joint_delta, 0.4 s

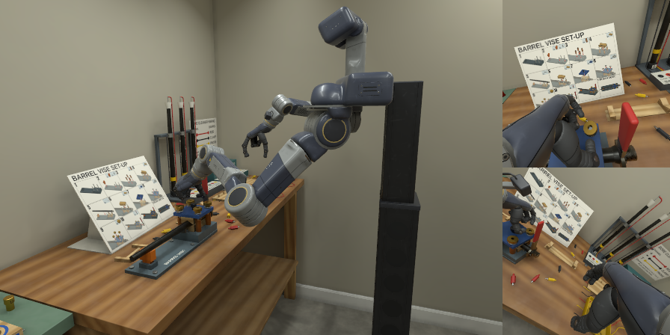R joints 59 96 -77 123 68 -82 66, 444 -185 275, 0 -1 -100, 100 0 0, 69, tips 15 5 125, 24 89 126, 6 89 126, -10 40 66, -21 39 59. L joints 31 51 -66 86 28 -67 65, 611 79 139, 10 -40 -91, -97 -26 0, 27, tips 17 -17 107, 16 -76 108, 6 -44 73, -10 -40 65, -21 -39 57. Torso joints 652. Base. Camera -60 1120 501, 37 -91 -20, -93 -37 -2

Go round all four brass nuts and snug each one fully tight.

R501501502500502500499500t500500500i500500500m500500500r500500500l500500500 L470487486469439509576501t500500500i500500500m500500501r500500501l500500503 B500500500
